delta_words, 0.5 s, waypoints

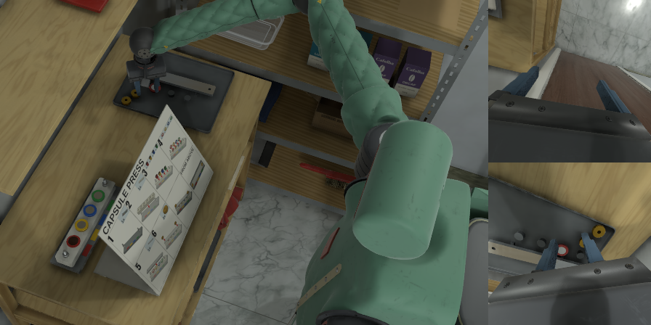R -153 1557 1255, 0 100 0, -96 0 -29, 45. L -487 1427 486, 0 100 0, -27 0 -96, 110. Base. Camera 1635, 8 84 54, 100 -10 0

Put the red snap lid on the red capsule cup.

R right 18 down 10 away 59 tipaway 0 open 1 L right 0 B500500500
